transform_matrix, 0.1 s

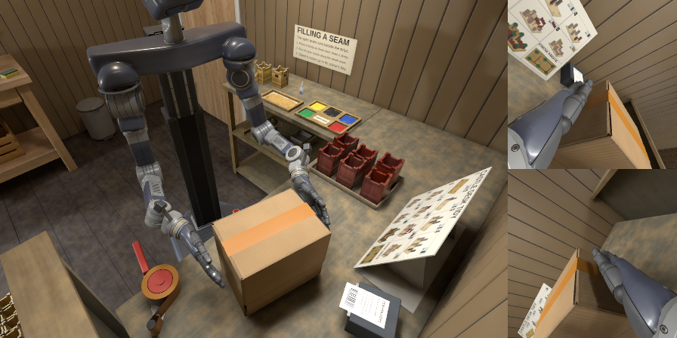R 594 -96 187, 40 92 1, 89 -39 -23, 30, tips 55 104 75, 27 144 97, 4 153 102, -18 145 97, -40 120 89. L 590 130 187, 43 -90 1, -88 -42 23, 30, tips 56 -104 74, 26 -143 97, 4 -153 102, -18 -145 98, -40 -123 85. Base. Camera 1026 -215 862, -66 32 -67, 47 88 -3
right matrix: 0.209 0.891 0.402 0.594 -0.102 -0.389 0.915 -0.096 0.972 -0.233 0.010 0.187; gripper: 0.030; thumb: 0.055 0.104 0.075; index: 0.027 0.144 0.097; middle: 0.004 0.153 0.102; ring: -0.018 0.145 0.097; little: -0.040 0.120 0.089
left matrix: 0.206 -0.877 0.434 0.590 0.111 -0.420 -0.901 0.130 0.972 0.234 0.011 0.187; gripper: 0.030; thumb: 0.056 -0.104 0.074; index: 0.026 -0.143 0.097; middle: 0.004 -0.153 0.102; ring: -0.018 -0.145 0.098; little: -0.040 -0.123 0.085
base: 0.000 0.000 0.000

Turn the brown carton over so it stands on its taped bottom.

right matrix: 0.209 0.891 0.402 0.594 -0.102 -0.389 0.915 -0.094 0.973 -0.233 0.010 0.187; gripper: 0.029; thumb: 0.056 0.104 0.075; index: 0.027 0.143 0.097; ring: -0.018 0.145 0.098; little: -0.040 0.122 0.086
left matrix: 0.206 -0.877 0.434 0.590 0.111 -0.419 -0.901 0.127 0.972 0.234 0.011 0.188
